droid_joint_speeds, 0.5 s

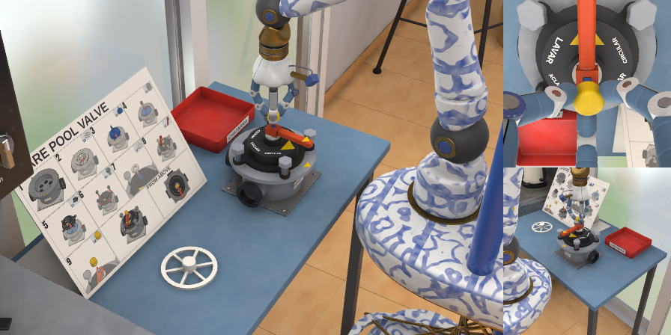R joints 13 10 24 110 -5 61 -46, 446 55 198, 0 0 -100, 52 85 0, 19, tips 0 -17 145, 17 10 146, -13 7 146. Torso joints 489. Base. Camera -188 1262 1195, 38 -66 -64, -87 -49 0

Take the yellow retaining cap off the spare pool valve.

[-0.13, -0.14, 0.09, 0.16, 0.05, -0.03, 0.20, 0.97, 0.000, -0.015, 0.009, 0.020, 0.013, 0.014, -0.020, 0.012, 0.016, 0.000, 0.000, 0.000, 0.000]
